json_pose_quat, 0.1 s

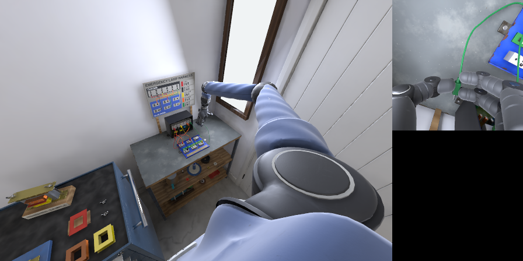R 804 -730 877, 10 3 -99, -24 97 0, 5, tips 0 -15 158, 15 12 160, -15 12 160. Base. Head -41 41. Camera 122 -65 1642, 56 -49 -67, -66 -75 0
{"arm": {"position": [0.804, -0.730, 0.877], "rotation": [0.051, -0.121, 0.991, 0.008], "gripper": 0.005, "thumb": [0.000, -0.015, 0.158], "index": [0.015, 0.012, 0.160], "middle": [-0.015, 0.012, 0.160]}, "base": [0.000, 0.000, 0.000], "head": [-0.718, 0.721]}

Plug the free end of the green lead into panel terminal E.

{"arm": {"position": [0.788, -0.715, 0.907], "rotation": [0.123, 0.005, 0.991, 0.044], "gripper": 0.000, "thumb": [0.000, -0.013, 0.157], "index": [0.015, 0.011, 0.159], "middle": [-0.015, 0.010, 0.159]}}
